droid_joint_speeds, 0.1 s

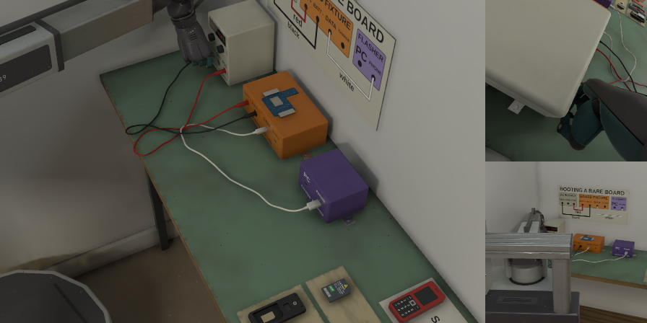R joints -7 82 245 -17 -79 122, 809 41 882, 31 31 -90, -26 -88 -39, 0, tips 18 38 104, 19 56 104, 7 32 70, -8 29 64, -17 31 56. Torso joints 702. Camera -9 -1044 1994, 44 50 -75, 74 -67 -1

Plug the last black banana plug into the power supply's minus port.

[0.00, -0.01, -0.030, -0.10, 0.20, -0.01, 0.99, 0.010, 0.050, -0.040, 0.010, -0.040, -0.040, 0.000, 0.000, 0.000, 0.000, 0.000, 0.000, 0.000, 0.000, 0.000, 0.000]
